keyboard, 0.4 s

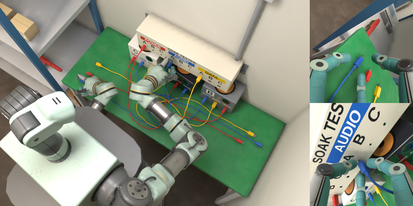R 21 1148 648, 47 45 76, -23 89 -39, 24, tips 0 -18 146, 18 10 146, -20 10 146. L -404 1328 658, -66 58 49, -46 -82 34, 44, tips 0 30 146, 26 -15 146, -26 -15 147. Base. Camera 1372, -3 93 38, 100 3 0

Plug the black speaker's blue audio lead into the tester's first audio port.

R> a6 f7 s10 i8 e1 l5 x1 thumb 0 -2 0 index -2 0 1 middle 1 0 0 L> x1
